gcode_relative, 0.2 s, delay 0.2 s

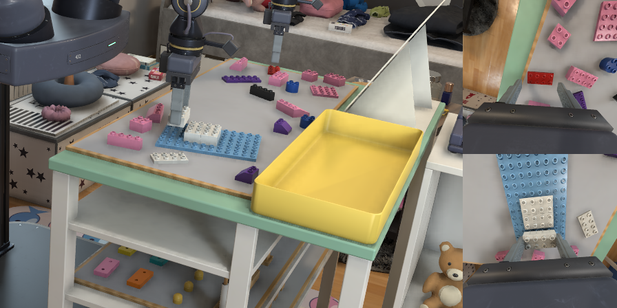R 450 -165 61, -1 0 -100, 25 -97 0, 63. L 447 441 57, 0 0 -100, 29 -96 0, 74. Base. Camera 1007 -1461 545, -30 88 -37, 92 36 12

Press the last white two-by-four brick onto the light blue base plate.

T1 G91 G1 X-0.3 Y-0.2 Z-10.6 A0.6 B0.0 C0.2 S52.9
